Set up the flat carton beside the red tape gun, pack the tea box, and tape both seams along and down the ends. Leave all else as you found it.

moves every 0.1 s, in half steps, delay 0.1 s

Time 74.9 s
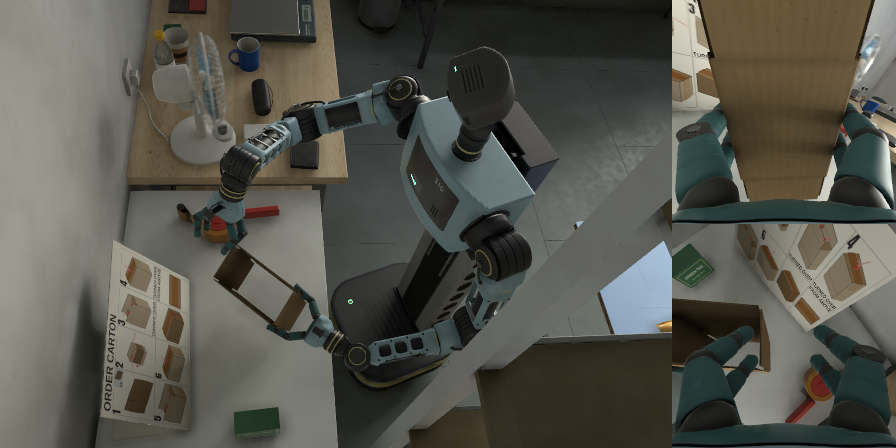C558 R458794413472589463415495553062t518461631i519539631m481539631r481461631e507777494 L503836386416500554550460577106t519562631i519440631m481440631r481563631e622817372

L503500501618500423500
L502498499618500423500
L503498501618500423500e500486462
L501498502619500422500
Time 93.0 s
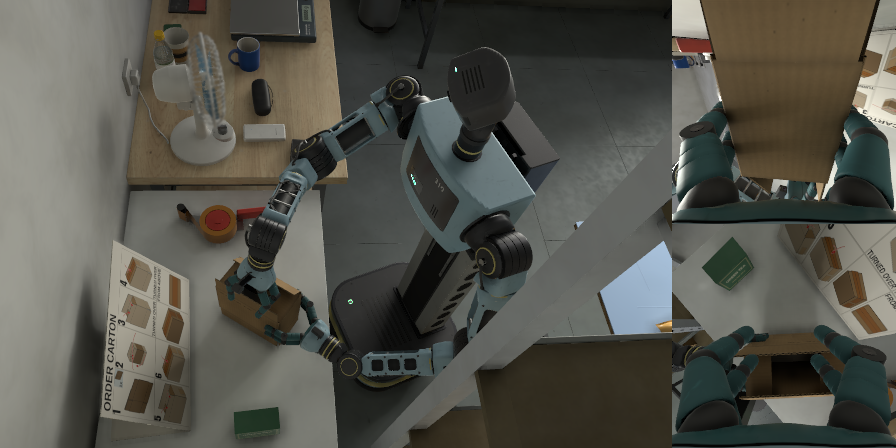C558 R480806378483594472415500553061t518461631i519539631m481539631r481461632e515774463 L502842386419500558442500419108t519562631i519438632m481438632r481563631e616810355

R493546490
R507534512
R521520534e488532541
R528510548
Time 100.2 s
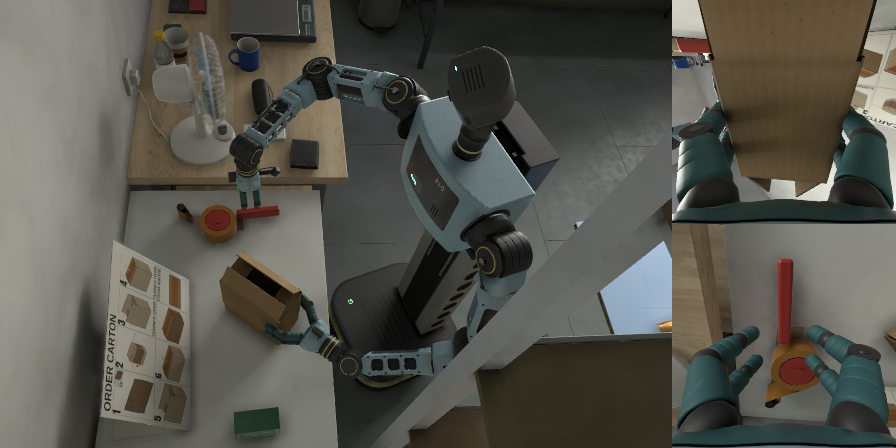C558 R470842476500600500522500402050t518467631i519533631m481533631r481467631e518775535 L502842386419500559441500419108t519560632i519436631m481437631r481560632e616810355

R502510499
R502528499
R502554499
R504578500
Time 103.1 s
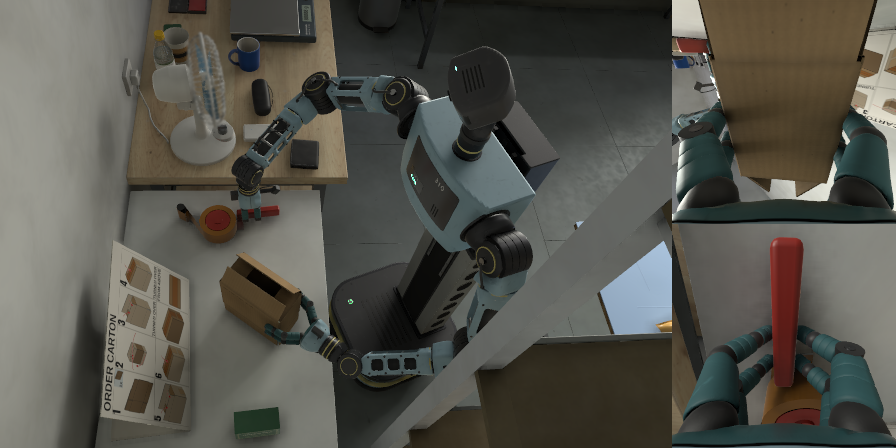C558 R471864476500600500522500403016t519485631i519517631m481516631r481483631e519784529 L502842386419500559441500419107t519560632i519437631m481437631r481561631e616810355

Rt500533479i500454465m500456466r500545465
Rr500544466
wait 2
R502480499 L504498498t500494502i500509503m500511503r500494502
R502456499 Lt500499500i500501500m500501500r500499500
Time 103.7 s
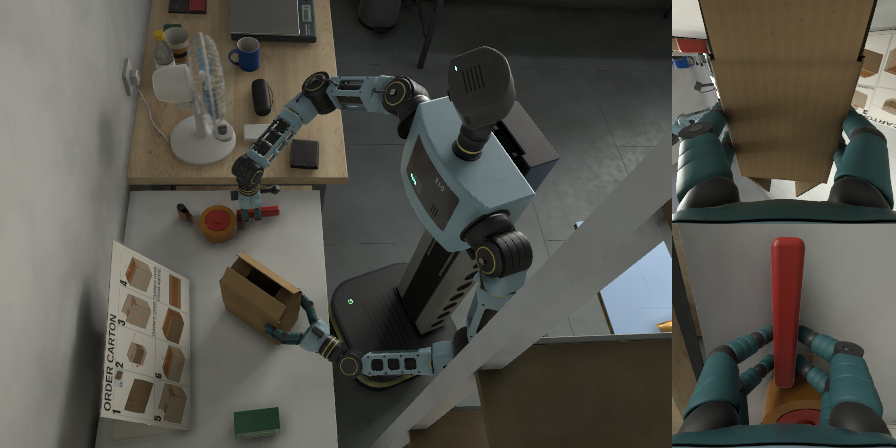C558 R471864476500600500522500403015t519486630i519517631m481516630r481485630e519784529 L502842386419500559441500419108t519561632i519437631m481437631r481561631e616810355

R498422496494504501500 L505498497t500502500i500498500m500498500r500502500
R495394491488510504500 Lt500504500i500496499m500496499r500504500
R492370486480518504500t499531481m500456465 Lt500510496i500491496m500491496r500511496
R489362479473524505500 L505498497t500511495i500491495m500491495r500511495
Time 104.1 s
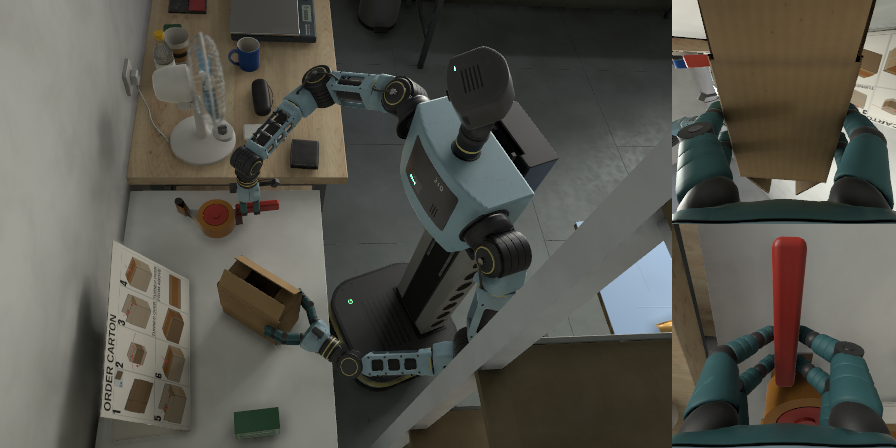C558 R470853475500600497519497402014t519486630i519517631m481516631r481485630e519780532 L502842386419500559441500419112t519565631i519432630m481433630r481565631e616810355

R486374474468530499500 L518498488i500494496m500494496r500508496
R483396473467532493500 L537494476t500503498i500498499m500498499r500503498
R482422471466532487500 L563492457i500501501e556490490
R482442471467532481500 L576488448496500502500t500493504i500506503m500505503r500494503e567486489
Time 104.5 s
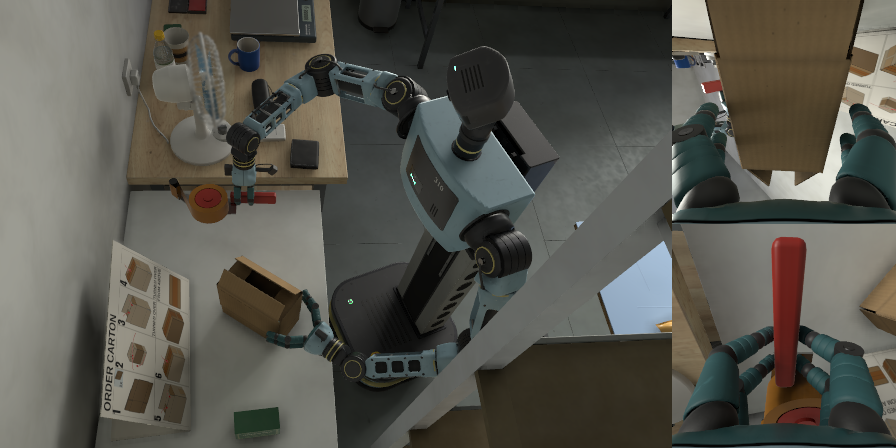C558 R468834471500598480503480402014t518486630i519517631m481516631r481485630e520774537 L505842384419500558442500419112t519574627i519426626m481426626r481573627e618810354

R481454469468532479500 L563492457479500516500t500489504i500513504m500513504r500489504
R482460471468532479500 L539494475454500534500t500489504i500513504m500513504r500489504
R480462472468534479500 L515498490429500554500t500490501r500491502
R480464472468534479500 L505498497407502568500t500486501i500515501m500514501r500485501
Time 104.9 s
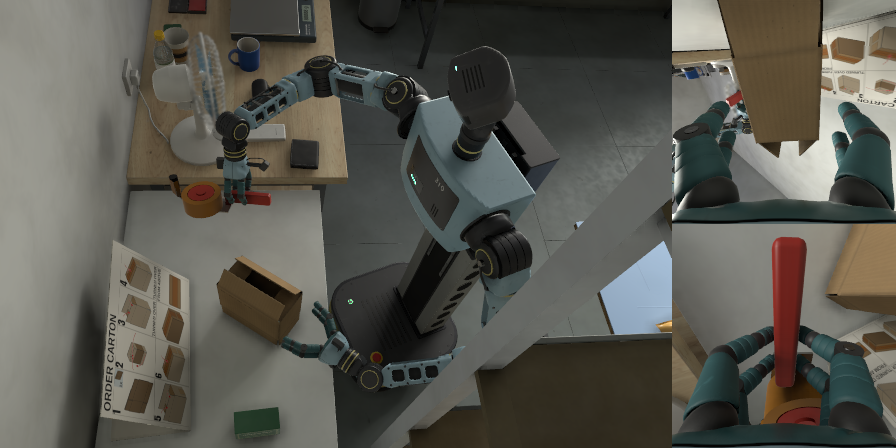C558 R465827466508593463482465408014t518486630i519517631m481516631r481485630e519774536 L514841377419501558443482420110t519563631i519437630m481437630r481564630e628808353

R483464473470532478500e494500492 L503498501394500577500t500487500i500513500m500513500
R483464473471532479500 L503498501389500580500t500488500i500512500m500512500r500488500
R485462472471532479500 L503500501386500584500t500488500i500511500m500512500r500488500
R485462472469532480500 L502500499386500584500t500488500i500512500m500512500r500488500
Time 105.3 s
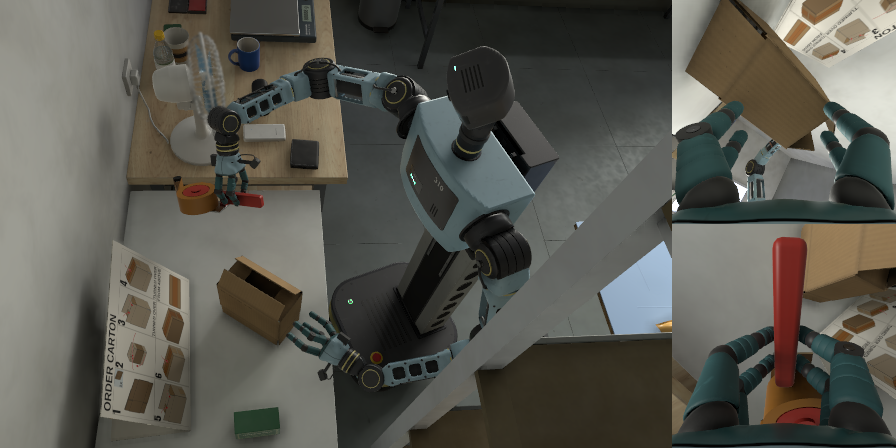C558 R461821461512584446460454420014t518486630i519517631m481516631r481485630e518775534 L514840377419501558463422450081t519548631i519451631m481450631r481550631e629811359

R485462472469532480500 L503500501384500585500t500488500i500512500m500512500r500488500
R485464472471532479500 L503500501386500584500t500488500i500512500m500512500r500488500e495514532
R485462472470532478500 L503498501384500585500t500488500i500512500m500512500r500488500
R485464472470532478500 L504500500384500585500t500489500i500512500m500512500r500488500
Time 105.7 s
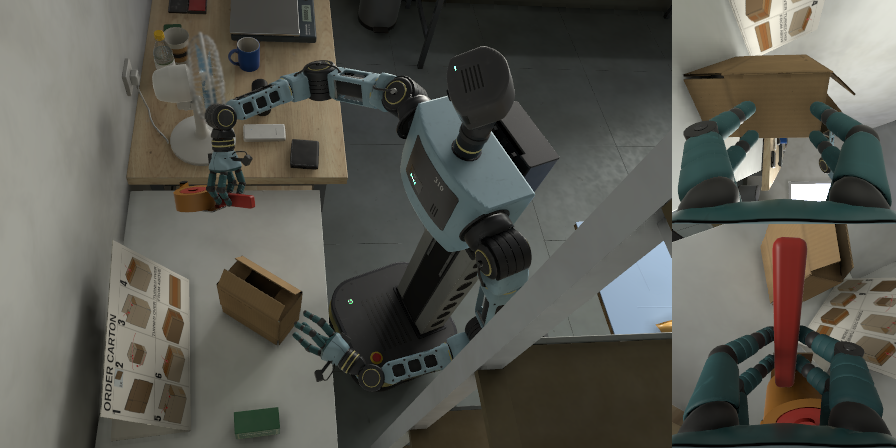C558 R459816456511572431441449438014t518486630i519517631m481516631r481485630e518776534 L514841377419500558507401510053t519533631i519464631m481464631r481536631e628814365

R484462470470532478500 L504500498384500585500t500495500i500507500m500510500r500489500
R486464469471532479500t500530482m500456464 L502500499386500584500t500496500i500505500m500505500r500495500
R486464469471532479500 L502498499390500579500
R485464472471534479500 L502498499398500573500t500494499i500508499m500506499r500494499
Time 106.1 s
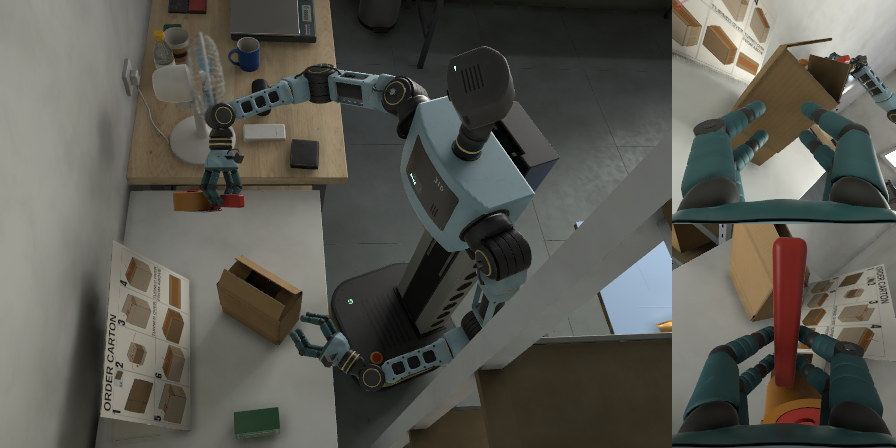C558 R455810450506558419424450459014t518486630i519517631m481516631r481485630e519778533 L514841377419500558547440565036t519525631i519473631m481474631r481526631e627816370

R487464471470534478500 L503498501415500562500t500499500i500501500m500501500r500499500
R487464471470532478500 L503494501434500547500t500501500i500501500m500501500r500499500
R487464471470532478500 L499472503453500523500
R487464471470532478500 L494442506469500501500e526488468
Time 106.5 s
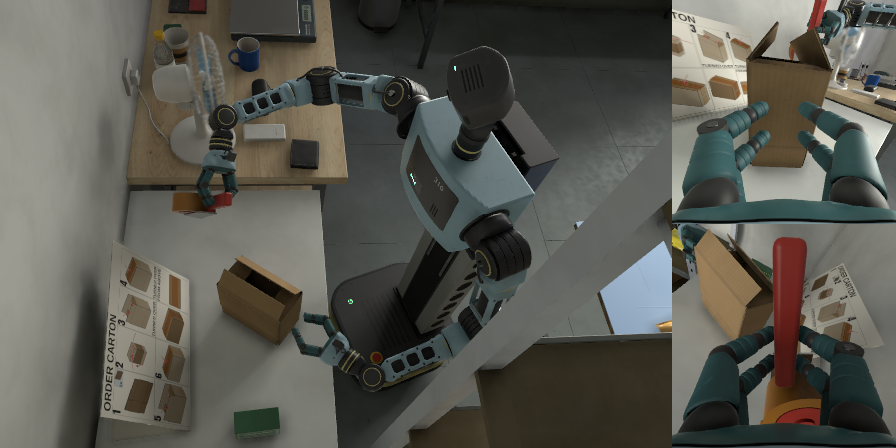C558 R452804445497543410412456482014t518486630i519517631m481516631r481485630e520781533 L514840377419501558558493581031t519523631i519476631m481476631r481524631e626817374

R487464468470532478500 L491414509478498485500
R487464468470532478500 L491396512481498476500
R487464468471532479500 L490386515481496474500
R488464470471534479500 L486384517481498474500
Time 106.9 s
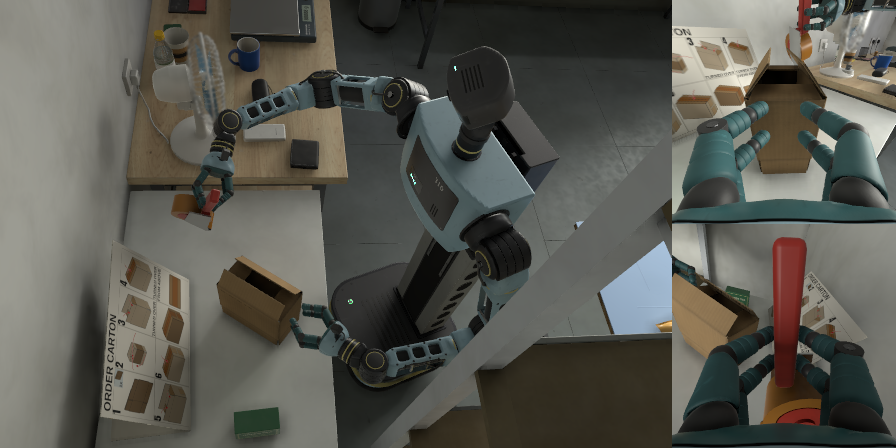C558 R450799440486529405405468505014t518486630i519517631m481516631r481485630e522783533 L512828379419516557557500582032t519524631i519476631m481476631r481524631e631814367

R488464470470534478500e507510501 L482386521481498474500
R488464470470532478500e506508499 L473396526484498475500
R488464470470532478500 L460422531488496482500
R487464468470532478500 L449452536493496488500
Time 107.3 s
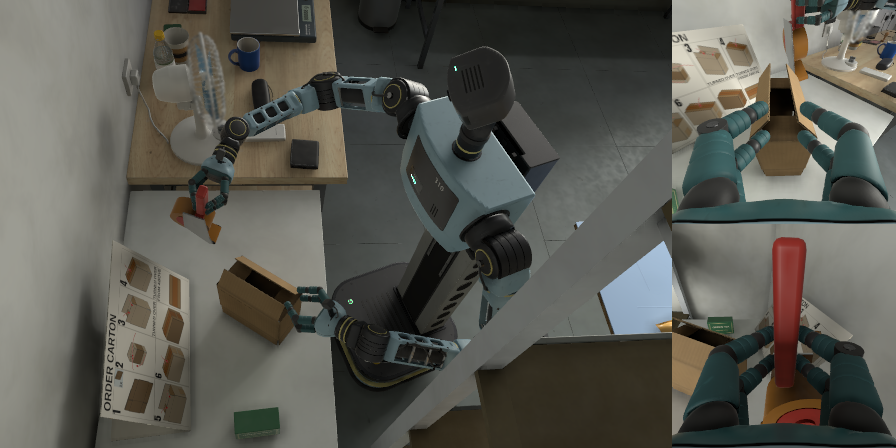C558 R447793435471515406405483527014t518486630i519517631m481516631r481485630e524785533 L508810382422533553557500582032t519524631i519476631m481476631r481524631e628808353

R487460468470532478500 L446488538497498495500
R487458468470532478500 L449514536
R491458466472534477500t500530483m500456463 L465540528
R495466466473532478500 L482554517
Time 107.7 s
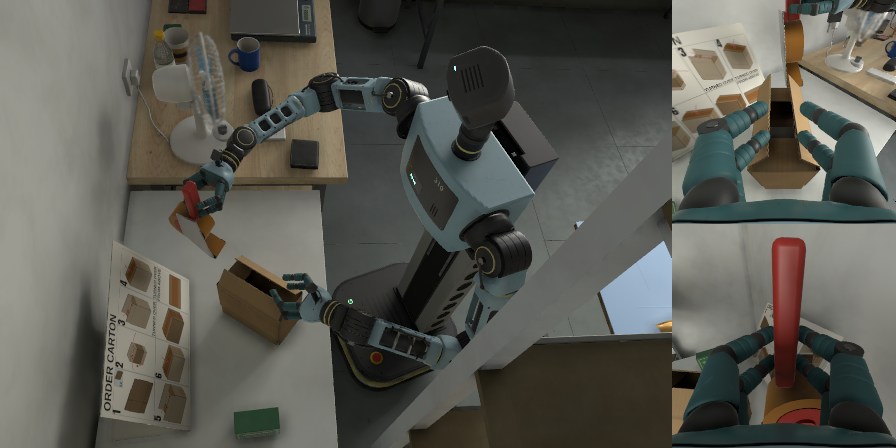C558 R443787430455505411411502545014t518486630i519517631m481516631r481485630e524786533 L499809388423538551556500583032t519524631i519476631m481476631r481524631e616808352

R504494473477524478500 L495556507
R512522480481514481500 L501554502
R514530488 L502546499m500501500r500499500
L502540499
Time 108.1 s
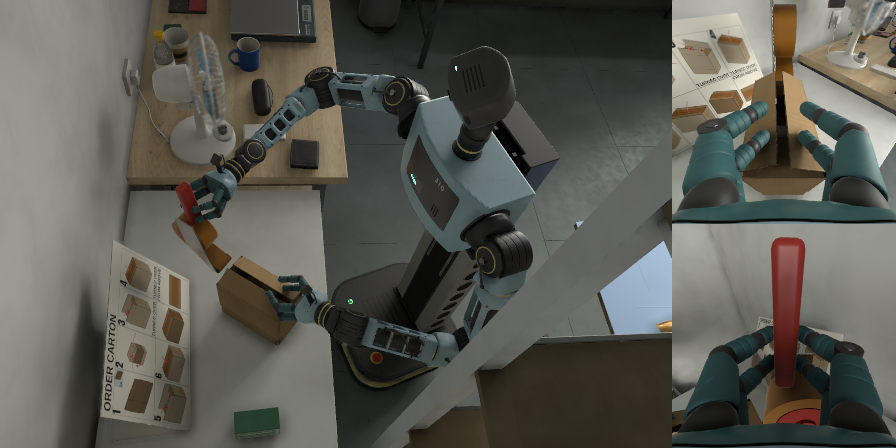C558 R443786426445500417418519554015t518486630i519517631m481516630r481485630e520781532 L498816389423537552556500583032t519524631i519476631m481476631r481524631e615810355

R504508498 L502530499
hold
Lm500498501
Lm500497501r500502501
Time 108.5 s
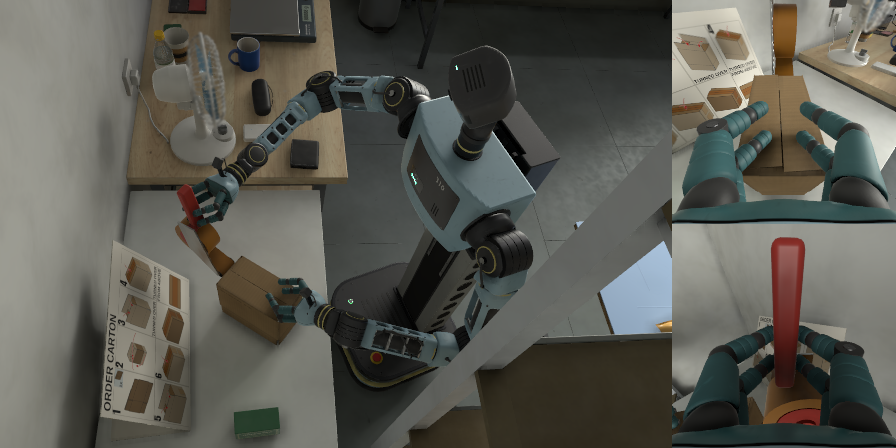C558 R444788426444500417419521555015t518486630i519517631m481516631r481485630e522784531 L497819389423537552556500583032t519524631i519476631m481478631r481522631e616810356

Lr500503501
hold
Lm500496501
Lr500504501
Lm500495501
R502498495
R503500476500494500500m500455462 Lm500494501r500505501
R507502458499488498500
R519500451498488496500 Lr500506502
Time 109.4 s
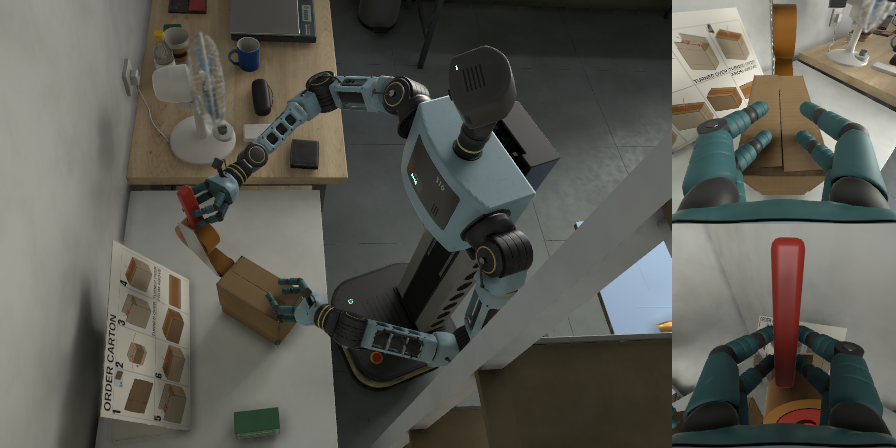C558 R444789425445500417418521554015t518486630i519517631m481516631r481485630e521785531 L498819389423537552556500583032t519524631i519476631m481478631r481522630e616810356

R532496458497492495500 Lm500493501
R543490466496496493500
R545486474 Lr500507502
R533480482496498493500i501456466r501540468 Lm500493502
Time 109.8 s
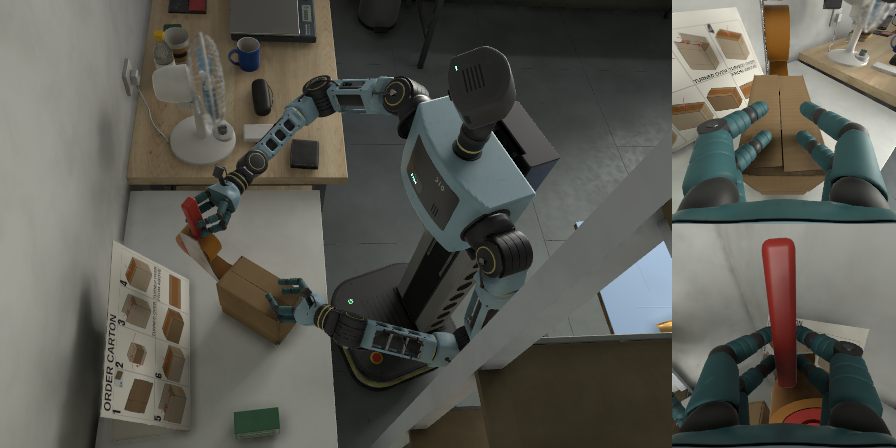C558 R448788418449500414416522550014t518485630i519516630m481518631r481487630e519784528 L497819389423537552556500583032t519524631i519476631m481477631r481522631e616810356

R521472489m500452461r501539470 Lm500493502
R511462492 Lr500508502
R507456496
R507450496i500456467r500537471 Lm500492502r500509502
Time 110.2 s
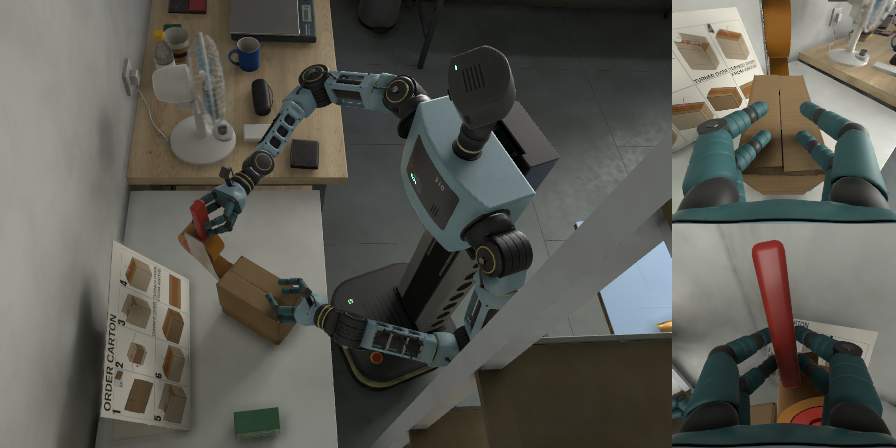C558 R451785416449500414416522550014t517485631i519515630m481520631r481489629e516777530 L497819389423537552556500583032t519524631i519476631m481477631r481522631e616810356

R507450496496500493500
R513456491500500500500
R518466488504500507500 Lm500492501
R525472484508498514500 Lr500510502
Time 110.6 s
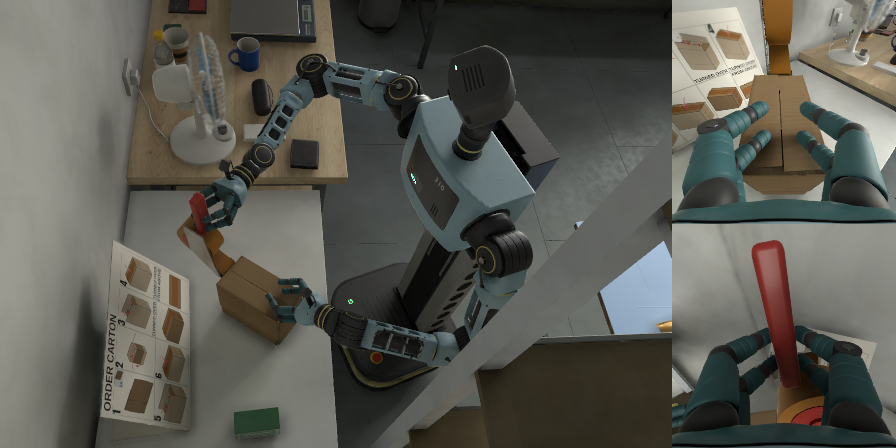C558 R452778416449500414416521550014t517485631i519515631m481520631r481489629e513769531 L497819389423537552556500583032t519524631i519476631m481476631r481522631e616810356

R529476482509498518500
R533476480513498520500
R536478478515500524500 Lr500511502
R540480476516500525500i500456466m500452460
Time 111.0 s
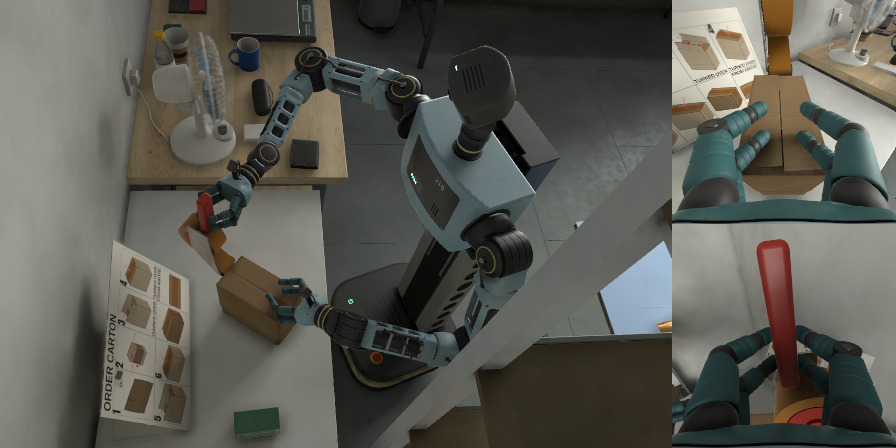C558 R456774413449500414414508550015t517485631i519516631m481519630r481488630e512763531 L497819389423537552556500583032t519524631i519476631m481476631r481523631e616810356

R541482476516500525500
R545486474514500526500r500540469 Lr500511502
R547492473513500525500
R548498472512500523500 Lm500494501
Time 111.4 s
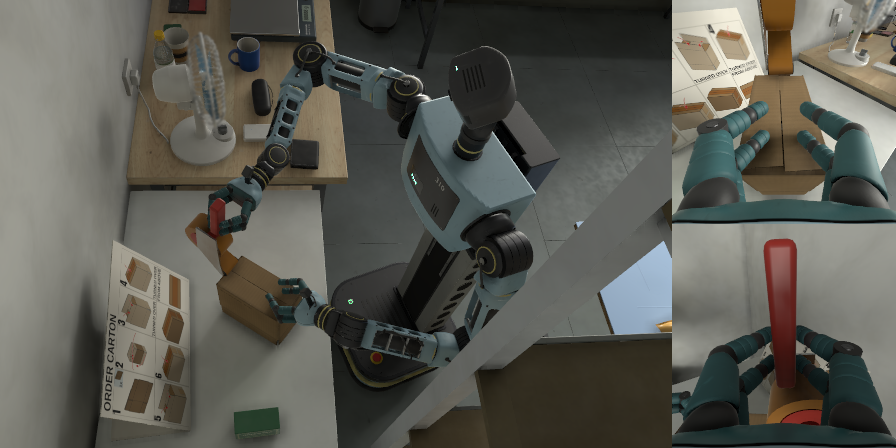C558 R462771409449500414414491551015t518485631i519516631m481517630r481486630e510758529 L497819389423537552556500583032t519524631i519476631m481475631r481523631e616810356

R554500469514498522500
R566506462514498522500m500455462r500542468
R578508456514498522500 Lr500511502
R583510451510500519500 Lm500495501r500511501
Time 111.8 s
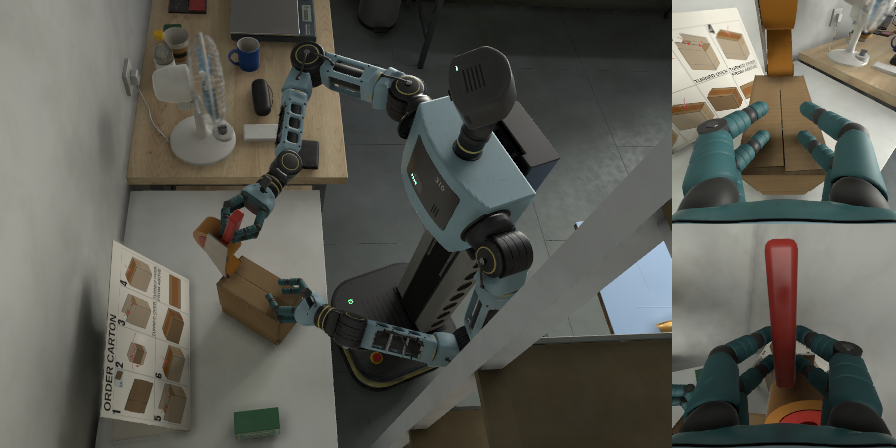C558 R470771404449500414416477549015t518485631i519516631m481516630r481486630e508756526 L497819389423537552556500583032t519524631i519476631m481475631r481524631e616810356

R581510452509500516500
R572508457507500510500
R564508463506500506500 L503512501t500506500i500494500m500489500r500517501
R553506472 L506506499t500518500i500482500m500474499r500531498
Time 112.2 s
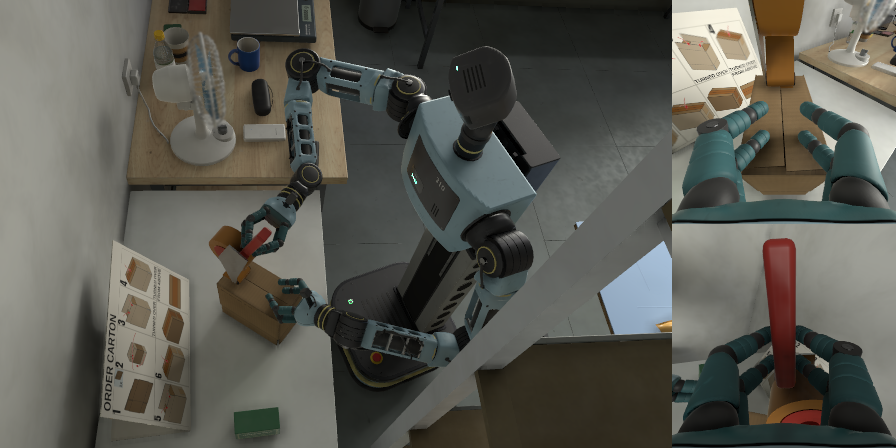C558 R483772397449499414419466548015t518485631i519516631m481517630r481486630e505756519 L497819389422536551555500583032t519524631i519476631m481475631r481525631e615810356

R541506478502498504500 L513498495t500529500i500471500m500458496r500547494
R533504482 L521488489500500500500t500535500i500464500m500446490r500559486
R530504484501498502500 L529480482501500502500t500535494i500463494m500444477r500557473
R531504486 L540478474505498509500m500470486r500522490
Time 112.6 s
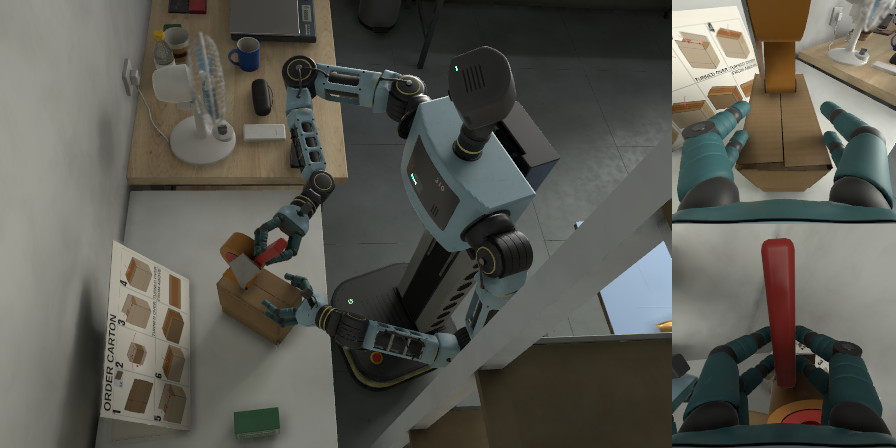C558 R490773393450499414420462547015t518485631i519515630m481517630r481486630e504757513 L499819388423537551555500583085t519552632i519451632m481440630r481564629e617810355

R531504486502500499500 L552484470508496514500m500498499r500496502
R528506485502500499500 L559494466512494518500m500512508r500484511
R528506485500500500500 L560504468514492522500m500513508r500487508
R526506486500500500500 L554520469515494524500
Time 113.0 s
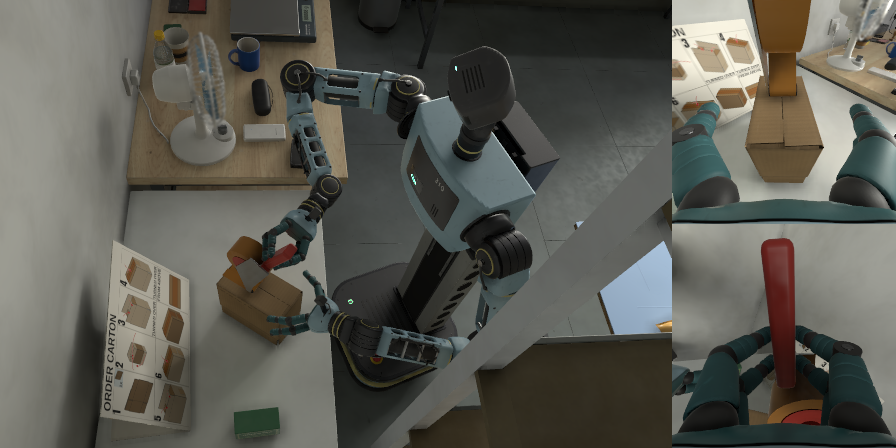C558 R495773390450500413421460546015t518485631i519515630m481517630r481486630e503757510 L506816384420531551554500584112t519575626i519426626m481416621r481583621e626809354

R526506486500500500500 L545536474514494522500
R526506486500500500500 L531550481512496518500
R528506485500500500500 L517560489510498515500
R528506485500500500500 L506568494507500512500
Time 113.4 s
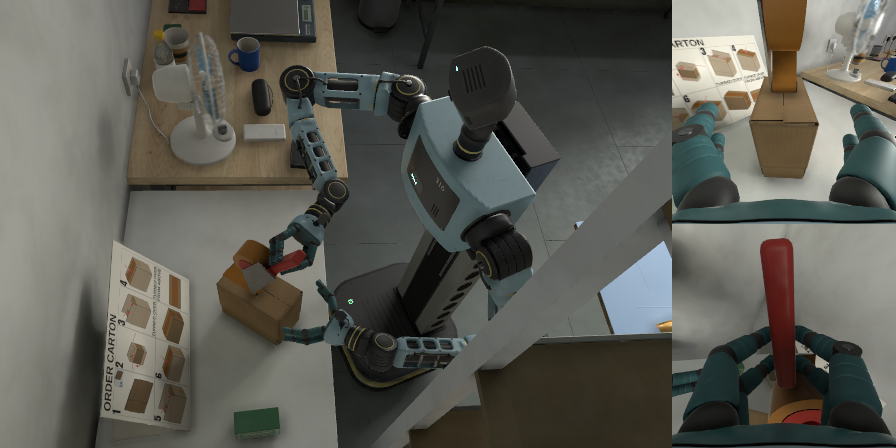C558 R499774388450500414422458546015t518484631i519515630m481517630r481486630e503758506 L514820379415517551551500586112t519575626i519425626m481424625r481576625e636809360

R528506485500500500500e497500470 L502570499507500512500
R528506485500500500500e498504471 L500572500506502511500
R530506484500500500500e499504469 L500570500506502511500
R532508483500500500500 L498570501505502509500
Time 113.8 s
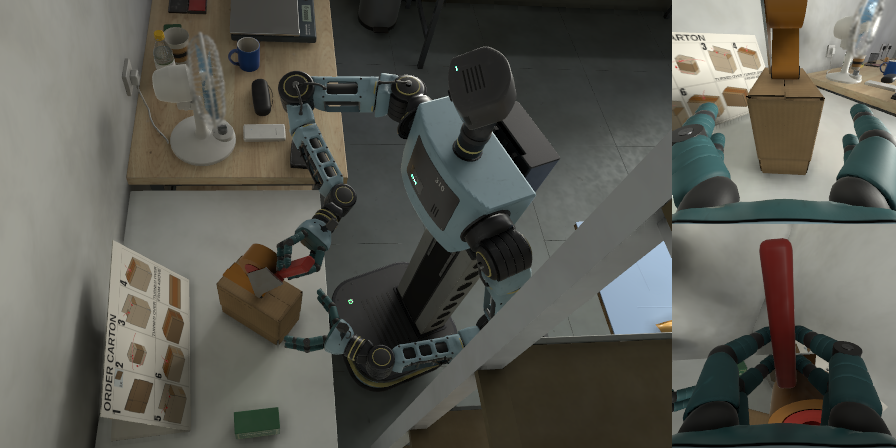C558 R504774385449499414423456545015t518484631i519515630m481517630r481486630e502758501 L514831378415509551552500586112t519575626i519425626m481424625r481576625e635814369

R532508483500500500500 L498570501505502509500
R532510483503500501500 L496568505504500507500
R530508484 L490562507504500507500
R530508484500500500500t501532481i499457467r499541469 L481550515
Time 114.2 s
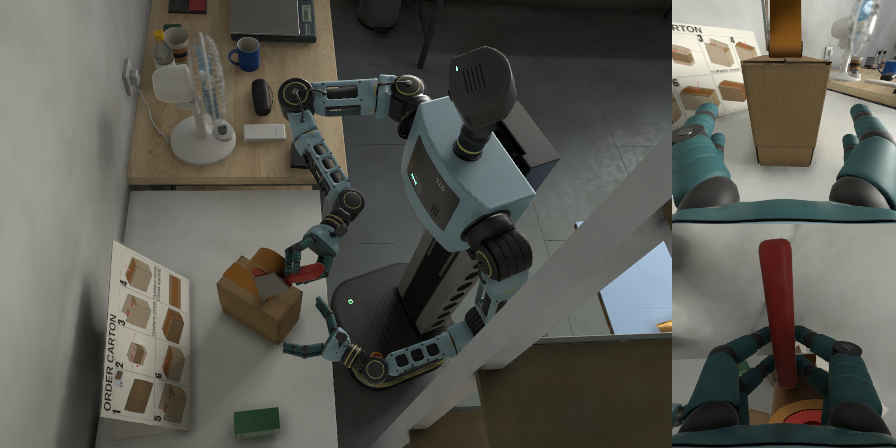C558 R509775382449500414424453545015t518484631i519515630m481517630r481487630e502759495 L514842378415502553553500585112t519575626i519425626m481424625r481576625e629816375

R530508484500498500500 L470536521t500496503i500505503m500506503r500495503
R530510484500500500500 L459520529
R530510484500500500500 L452510533t500495503i500505503m500505503r500495503
R533510485500500500500 L454502532t500498501i500502501m500501501r500498501
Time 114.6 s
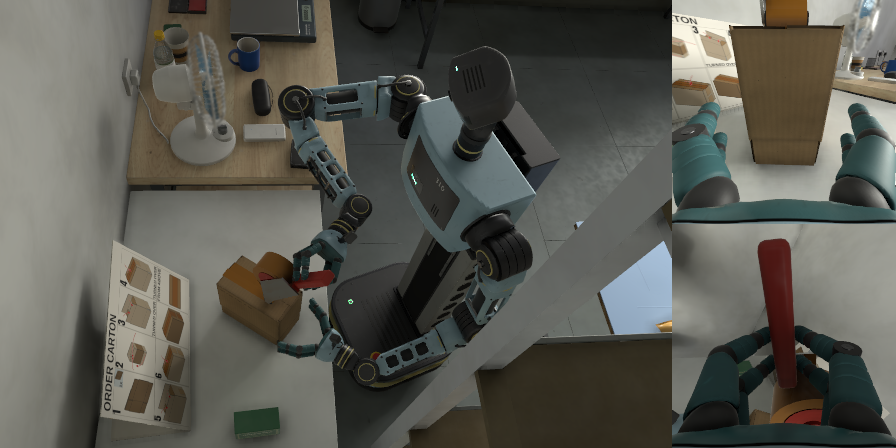C558 R513776379449500414425450544015t518484631i519515630m481518630r481487630e503760490 L510849381415499553553501585112t519572628i519428628m481428627r481573627e621818378

R533508485500500500500 L461500525t500494502i500508503m500507503r500493503
R532508483500498500500i499457467r499540470 L475500518t500489502i500510502m500509503r500490503
R530508484500500500500e507506467 Lt500489502i500511502m500511503r500489503
R530508484 Lt500495501i500506501m500508501r500492501
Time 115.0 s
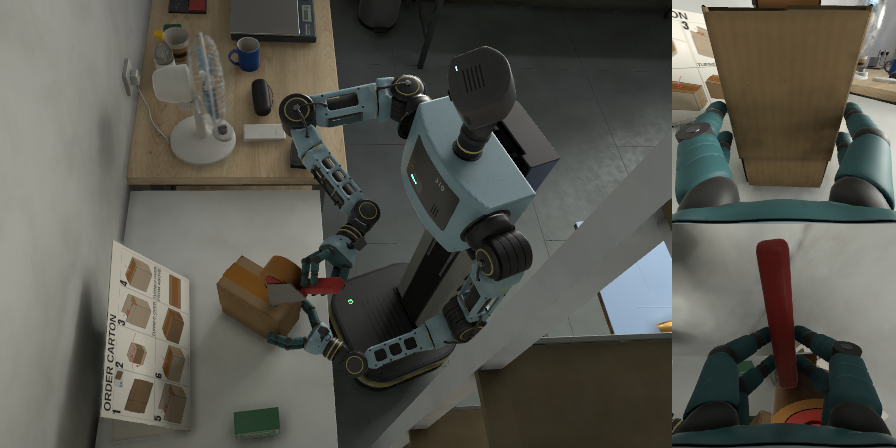C558 R518777377449500414427447543015t517484631i519515630m481518630r481487630e504761485 L503850386415500553553501585112t519566630i519435630m481433630r481567630e616818379

R530510484499500498500 L500498500500500500500t500498501i500502501m500502501r500497501
R530510484499500498500 Lt500493502i500509503m500508503r500492503
R528510485500498500500 Lt500488503i500517504m500514504r500485504
R521508489 Lt500485503i500522504m500520504r500480504
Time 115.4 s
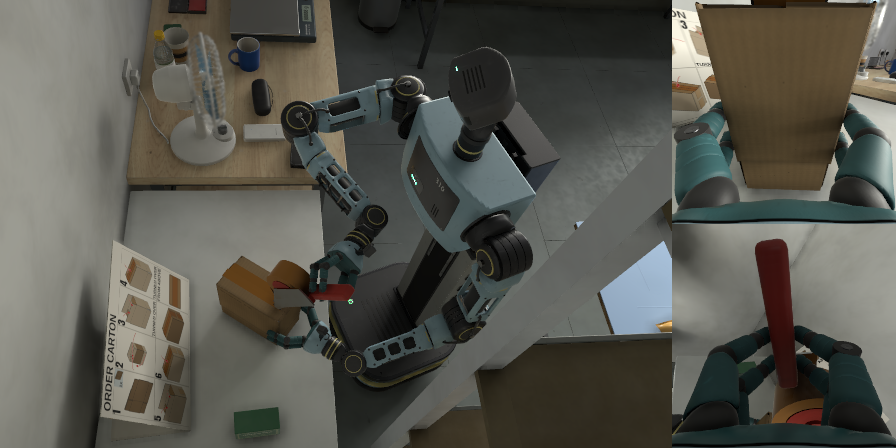C558 R523778374449500414429444542015t517484631i519515630m481518630r481487630e505762480 L502850386415500553553500585109t519562631i519437631m481437631r481563631e615818379

hold
Li500520504
R501502502496500493500
hold
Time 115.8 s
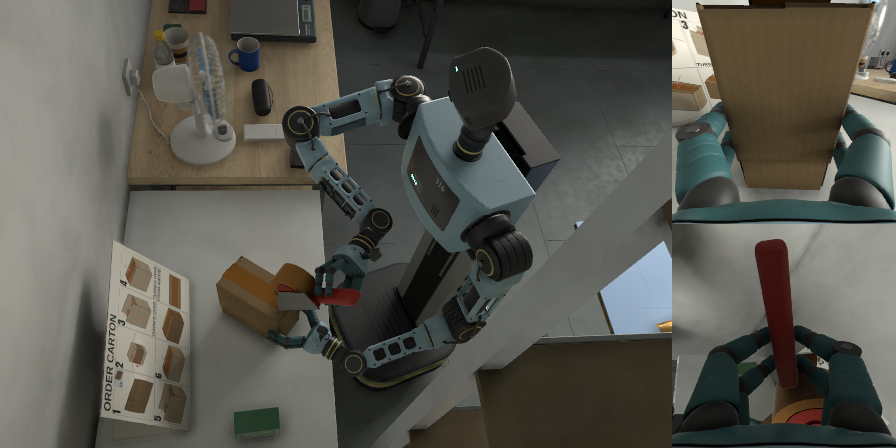C558 R526779372450500413429442541015t517484631i519515630m481518630r481487630e506762477 L502850386415500552552500585105t519560631i519439631m481439631r481561631e616818379

Rt502533481i499457468m499453462r499539471
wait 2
R512504493497500495500
R523506488498500496500e512522480
R530506484e515534478
R528506485498500496500e517540482
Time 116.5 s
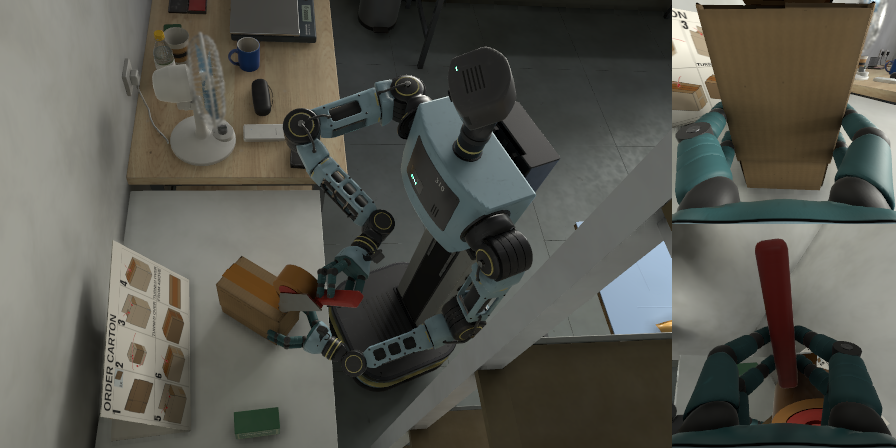C558 R528779371450500414430442541015t518484631i519515630m481518630r481487630e506763476 L502850386415500552552500585105t519560631i519439631m481439631r481561631e616818379

R530508484502500504500e519542481
R535512481509500516500e523542474
R548520474514500526500t501532480i499456466m499455462r499542468e533550464
R558528469519500535500t500533480i499456467m499457463r499545466e542552455
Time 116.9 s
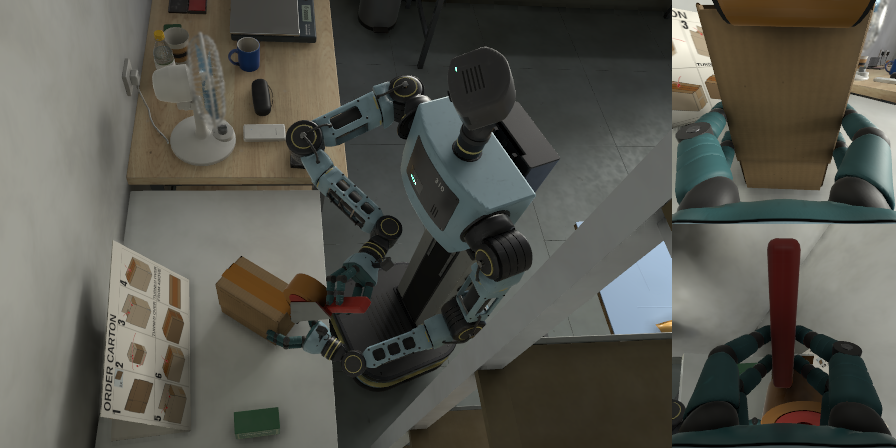C558 R532781368450500414433437539014t519485631i519515631m481515629r481484631e509769472 L502850386415500553553500585105t519560631i519439631m481439631r481561631e615818379

R559540471519500535500e541546458
R546550480517500532500e534534466
R518542495515500524500e513512486
R493528508512498518500
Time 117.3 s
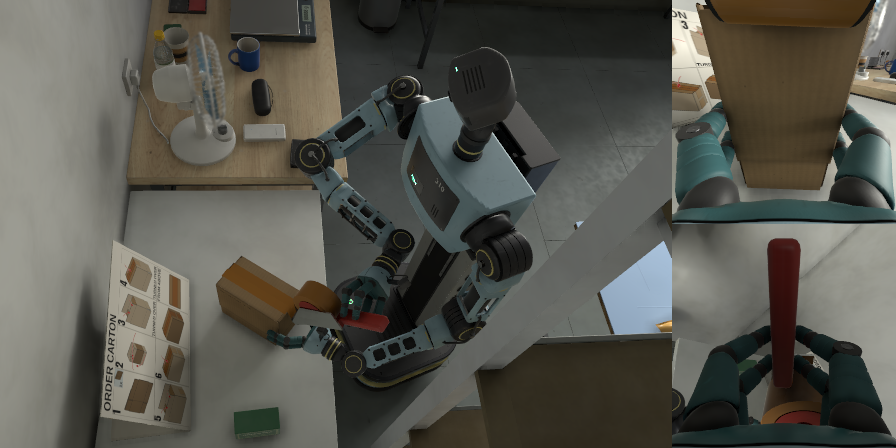C558 R541788363449499414446422532014t519485631i519515631m481515629r481484631e516777465 L502850386415500553553500585105t519560631i519439631m481438631r481561631e615818379

R477508517511498517500
R477498517509500516500
R483502514507500512500i499456467m499457464r499545466
R486512512504502507500i499456466m499459465r499546465
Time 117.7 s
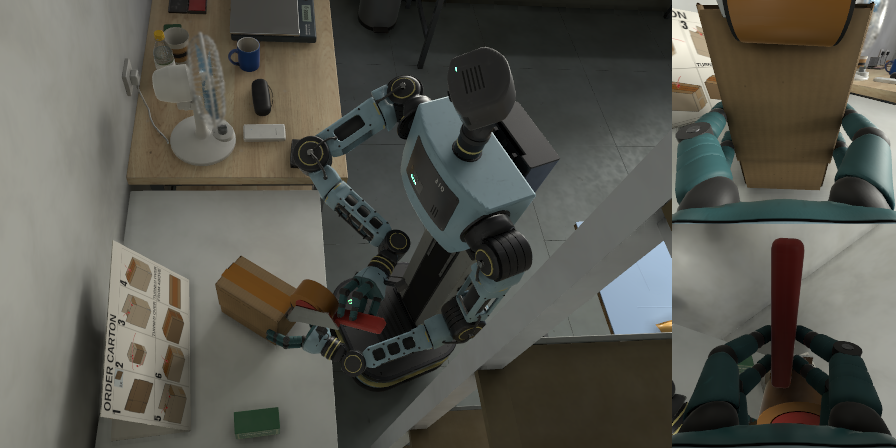C558 R538790365450500413452417528015t519485631i519516631m481513629r481482631e514776466 L502849386415500553553500585105t519560631i519439631m481438631r481561631e615818379

R489522508502500504500 L503500501
R489528508500500500500m499460466r499548464
R489528508
R488522511500500500500
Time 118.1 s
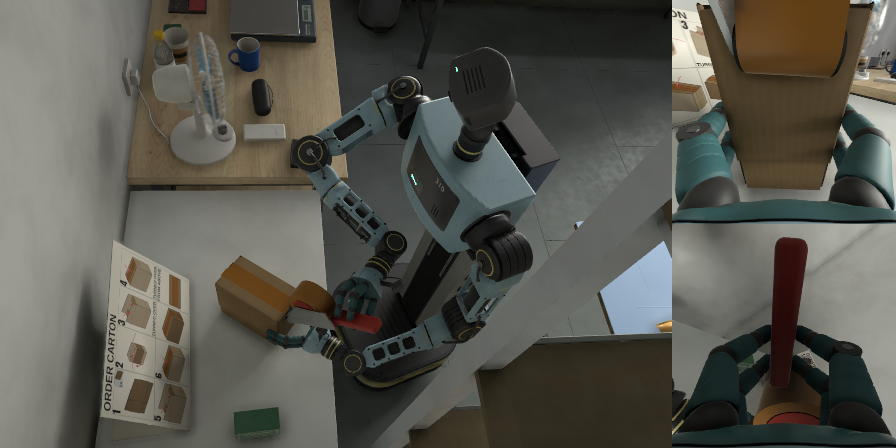C558 R537794365450499413451417529015t520485631i519516631m481512629r481481631e514777468 L502849386415500552552500585105t519560631i519439631m481439631r481561631e615818379

R484508513497500495500
R479492516494500489500
R475480518491500484500i499456467m499461467r499548464e485490524
R474472519490500481500
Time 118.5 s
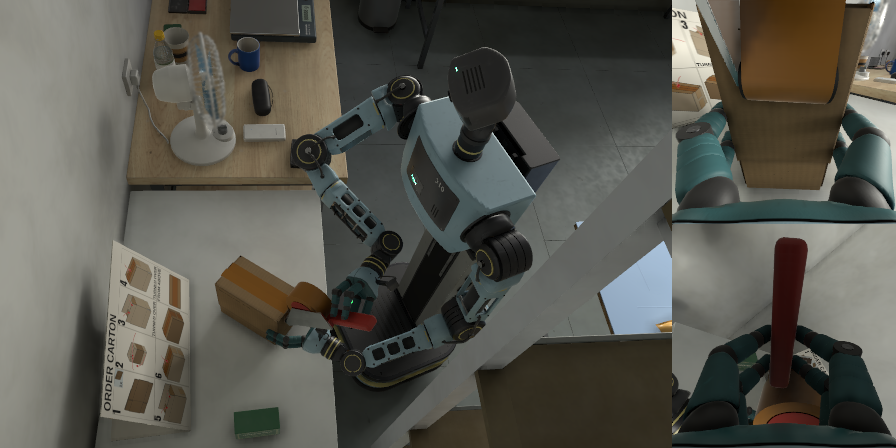C558 R535795367450500413446422531015t520485631i519516631m481512629r481481631e514779470 L502850386415500552552500585105t519560631i519439631m481439631r481561631e615818379

R472470520488500477500
R470468521484500475500
R468466522483500473500
R468466522482500471500
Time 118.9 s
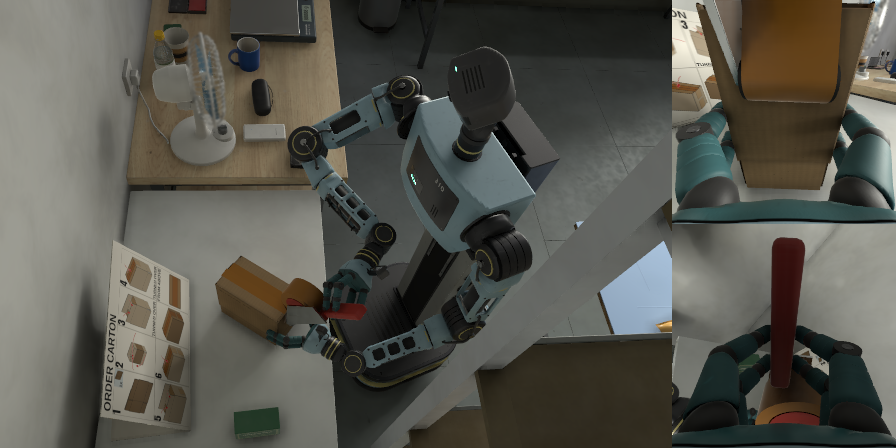C558 R530791370450500413435433537014t519484631i519515630m481513629r481482631e511778476 L502850386415500553553500585105t519560631i519439631m481438631r481561631e615818379

R472460520482500471500
R475456518481502469500
R477452517481502469500e491494525
R477448517481500469500e491492525
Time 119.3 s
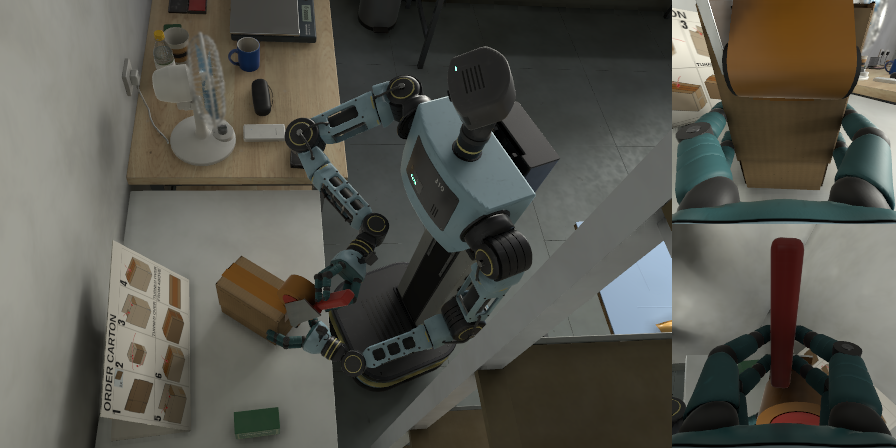C558 R525785372450500413425450543014t519484631i519515630m481513629r481482631e509778482 L502850386415500553553500585105t519560631i519439631m481438631r481561631e615818379

R467434522481500469500e485480535
R458420527482500471500m500460467r500547463e482474543
R459424529486500478500e485472540
R468438524489502483500e488478532
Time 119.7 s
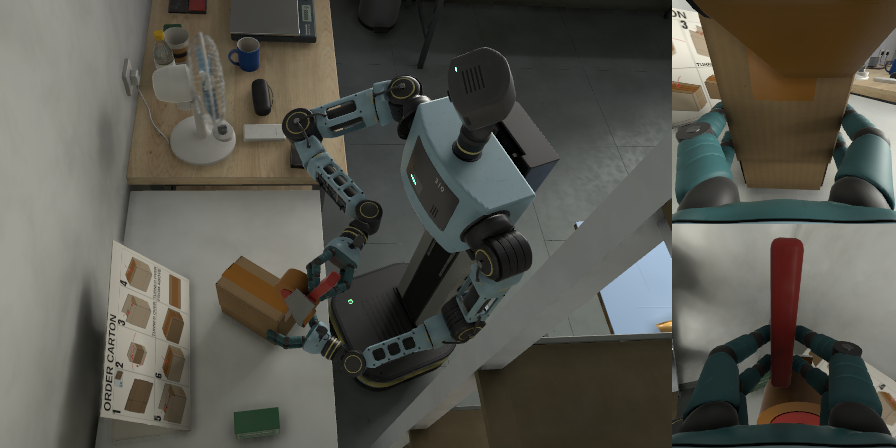C558 R519774376450501414418469548014t519484631i519515630m481513629r481482631e507776487 L502850386415500553553500585105t519560631i519439631m481438631r481561631e615818379

R481452515492500489500e502510524
R487458509493500490500e546598518
R487462509491500491500e598668509
R479472516492504493500e625680501
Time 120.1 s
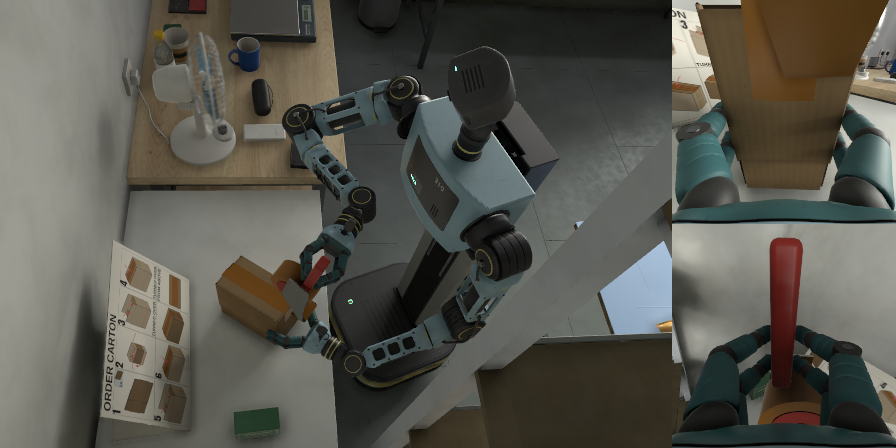C558 R516766378450501413415478548014t519485631i519515631m481513629r481483631e507777492 L502850386415500553553500585105t519560631i519439631m481439631r481561631e615818379

R476484519e599624499
hold
hold
hold
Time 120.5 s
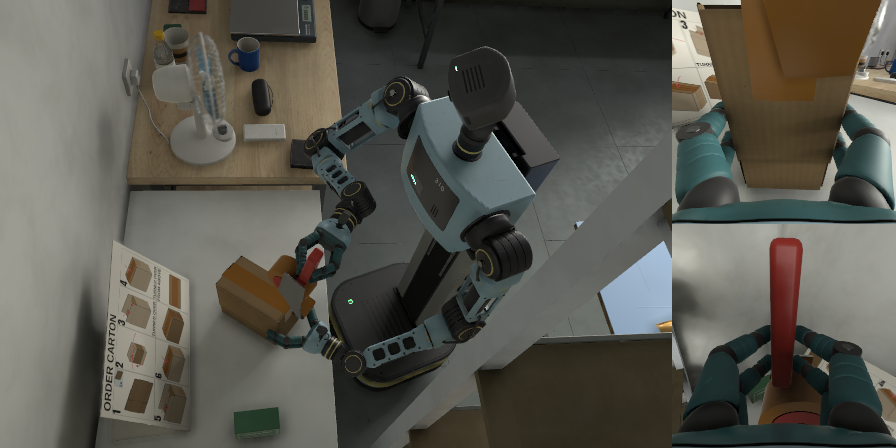C558 R512764380449500414415482550014t519485631i519515631m481514629r481483631e523800492 L502850386415500553553500585105t519560631i519439631m481438631r481561631e615818379

hold
hold
hold
R501486502498498508500e450448513
R493476504495498516500e439436521
